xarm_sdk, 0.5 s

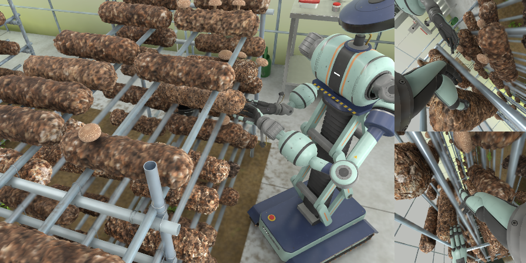R 304 -281 1009, 60 32 73, 76 -53 -39, 0, tips 56 103 75, 24 99 126, 6 90 126, -12 94 121. L 476 -197 1072, 65 -75 7, 71 64 28, 52, tips 15 -13 125, 21 -80 125, 4 -80 125, -13 -81 122. Camera 1103 816 2036, -28 -69 -67, -90 43 -6
right.set_servo_cartesian([304.2, -281.3, 1008.6, -28.0, -33.9, -108.3])
right.set_gripper_position(0)
right.move_thumb(55.6, 103.1, 75.3)
right.move_index(23.6, 98.6, 126.3)
right.move_middle(5.9, 89.5, 126.1)
right.move_ring(-12.4, 94.2, 121.3)
left.set_servo_cartesian([476.5, -196.5, 1072.2, 76.8, 73.1, 28.3])
left.set_gripper_position(457)
left.move_thumb(14.6, -13.5, 124.5)
left.move_index(21.0, -79.8, 125.3)
left.move_middle(3.7, -80.5, 125.0)
left.move_ring(-12.9, -81.3, 122.0)

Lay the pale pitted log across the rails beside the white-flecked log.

right.set_servo_cartesian([287.4, -285.8, 989.8, -27.5, -32.6, -108.6])
right.move_middle(6.0, 89.1, 126.2)
right.move_ring(-12.5, 94.1, 121.3)
left.set_servo_cartesian([440.9, -225.7, 1061.5, 77.8, 70.9, 34.6])
left.set_gripper_position(439)
left.move_thumb(7.6, -15.5, 123.5)
left.move_index(21.0, -79.9, 125.3)
left.move_middle(3.7, -79.8, 125.5)
left.move_ring(-12.8, -76.3, 121.1)
